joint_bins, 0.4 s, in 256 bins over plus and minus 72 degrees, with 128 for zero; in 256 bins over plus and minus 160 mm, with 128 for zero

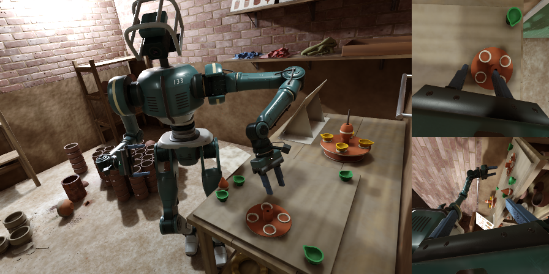R joints -33 8 17 125 -68 87 -16, 235 -128 184, 19 98 11, 35 4 -94, 110. L joints 97 74 -119 119 -124 67 92, 426 381 127, 31 22 -92, 61 -79 2, 54. Torso joints 411. Base. Camera 1071 212 655, -90 -7 -43, -1 99 -13

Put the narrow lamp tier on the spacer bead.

128 128 128 128 128 128 128 255 128 128 128 128 128 128 128 126 128 164 101 128
